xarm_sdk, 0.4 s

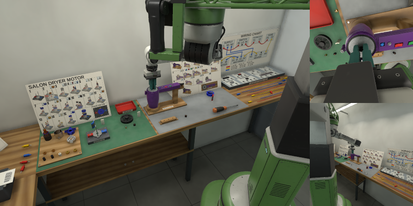R 628 -290 178, 1 0 -100, -77 -64 0, 10. Base. Camera 268 768 793, 26 -79 -55, -96 -29 -3
arm.set_servo_cartesian([627.9, -290.0, 178.1, -179.8, -0.4, -50.1])
arm.set_gripper_position(95)
base.move(0.0, 0.0, 0.0)

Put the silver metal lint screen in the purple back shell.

arm.set_servo_cartesian([628.2, -290.0, 184.6, -180.0, -0.1, -50.1])
arm.set_gripper_position(0)
